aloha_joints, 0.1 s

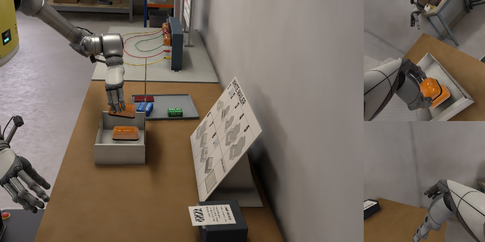R joints -45 49 -9 128 -45 -62 149, 333 -537 156, 74 -12 -67, 12 -95 30, 104, tips 9 -10 133, 25 112 135, 7 113 135, -11 113 131. L joints 34 35 -54 128 50 -70 -17, 475 12 133, 20 0 -98, 4 100 0, 44, tips 14 -20 134, 25 -80 136, 7 -80 135, -11 -77 131. Torso joints 817. Base. Camera 576 -1359 779, 9 89 -46, 100 -8 5
[0.586, 0.616, -0.935, 2.228, 0.871, -1.225, -0.298, 0.42, 0.014, -0.020, 0.134, 0.025, -0.080, 0.136, 0.007, -0.080, 0.135, -0.011, -0.077, 0.131, -0.783, 0.854, -0.152, 2.236, -0.778, -1.084, 2.602, 1.00, 0.009, -0.010, 0.133, 0.025, 0.112, 0.135, 0.007, 0.113, 0.135, -0.011, 0.113, 0.131, 0.817, 0.000, 0.000, 0.000]

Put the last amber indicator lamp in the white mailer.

[0.632, 0.489, -0.985, 2.149, 0.790, -1.244, -0.234, 0.28, 0.013, -0.032, 0.132, 0.024, -0.073, 0.135, 0.006, -0.076, 0.135, -0.011, -0.075, 0.130, -0.784, 0.854, -0.152, 2.235, -0.779, -1.082, 2.603, 1.00, 0.009, -0.010, 0.133, 0.025, 0.112, 0.135, 0.007, 0.113, 0.135, -0.011, 0.113, 0.131, 0.817, 0.000, 0.000, 0.000]
